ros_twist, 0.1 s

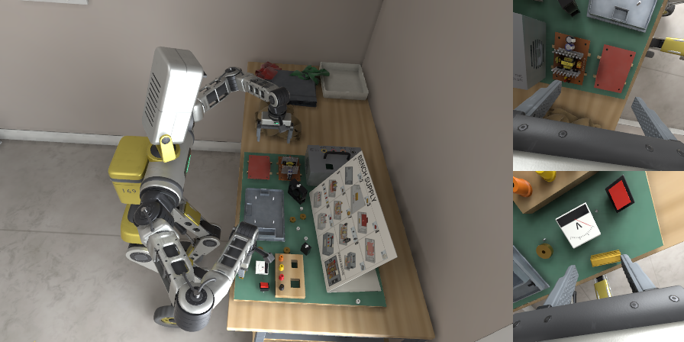R 317 -222 873, 0 0 -100, -23 -97 0, 67. L 404 252 1018, 0 0 -100, -100 0 0, 110. Base. Camera 315 -741 1988, 2 64 -76, 100 3 5

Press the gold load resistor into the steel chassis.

right_twist: {linear: {x: -0.007, y: -0.026, z: 0.000}, angular: {x: 0.00, y: 0.00, z: 0.00}}
right_gripper: {position: 0.067}
left_twist: {linear: {x: 0.000, y: 0.000, z: 0.000}, angular: {x: 0.00, y: 0.00, z: 0.00}}
left_gripper: {position: 0.110}
cmd_vel: {linear: {x: 0.000, y: 0.000}, angular: {z: 0.00}}
